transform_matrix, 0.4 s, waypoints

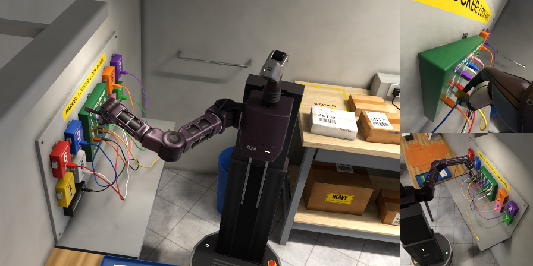R 222 -633 1157, 6 -32 -95, -97 -26 2, 4, tips 15 27 105, 13 50 105, 6 37 55, -9 35 49, -19 34 44. Base. Camera 1429 54 2152, -79 -18 -59, -28 96 8
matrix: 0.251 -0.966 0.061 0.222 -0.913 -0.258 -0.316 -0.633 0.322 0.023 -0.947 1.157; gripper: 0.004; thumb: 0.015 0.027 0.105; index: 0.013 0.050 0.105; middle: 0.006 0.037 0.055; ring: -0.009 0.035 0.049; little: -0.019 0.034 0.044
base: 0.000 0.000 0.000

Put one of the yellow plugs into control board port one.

matrix: 0.251 -0.966 0.061 0.224 -0.913 -0.258 -0.316 -0.642 0.321 0.024 -0.947 1.157; gripper: 0.000; thumb: 0.014 0.034 0.103; index: 0.014 0.044 0.103; ring: -0.009 0.036 0.049; little: -0.017 0.035 0.044
